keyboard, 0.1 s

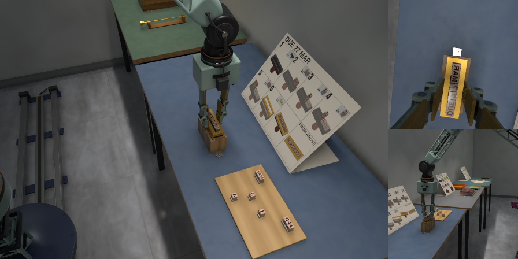R 62 706 700, 0 100 0, 94 0 33, 37. Camera 818, 0 74 68, 100 0 0

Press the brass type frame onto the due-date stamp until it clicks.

> z18
